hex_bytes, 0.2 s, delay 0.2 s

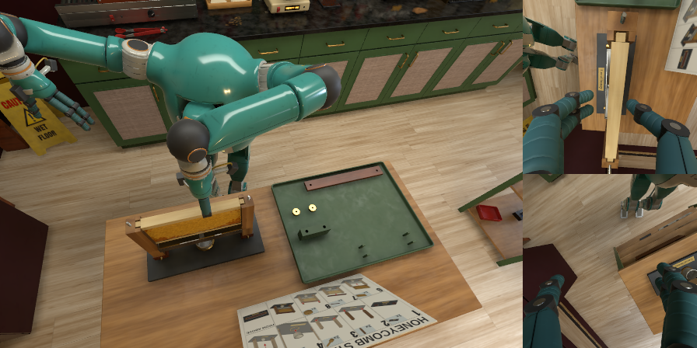R -513 535 491, 0 100 0, 98 0 -18, 126, tips 0 -75 146, 12 74 147, -12 74 147. L -107 570 276, -2 100 3, 27 3 -96, 46, tips 0 32 146, 12 -31 147, -12 -31 147. Base. Camera 1742, 5 85 53, 100 -6 0

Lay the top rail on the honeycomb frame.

800800800800800800000800800800800800800800800800A9275D7AE80D805801A22800800800800800800800800800800800800
